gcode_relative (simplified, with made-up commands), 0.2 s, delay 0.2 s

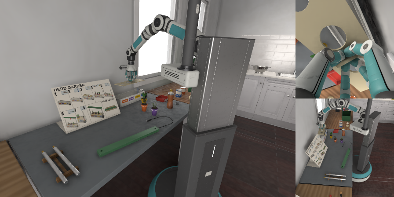R 676 269 218, -1 0 -100, 58 -81 -1, 7, tips 0 -6 145, 13 -6 140, 7 12 145, -7 13 145, -12 -6 141. Base. Camera -663 626 547, 87 -35 -35, -36 -93 4

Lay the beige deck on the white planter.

G91 G1 X3.5 Y1.6 Z-26.5 A0.0 B0.0 C0.0 S31.8
M100 (little) 0.8 -1.0 0.2
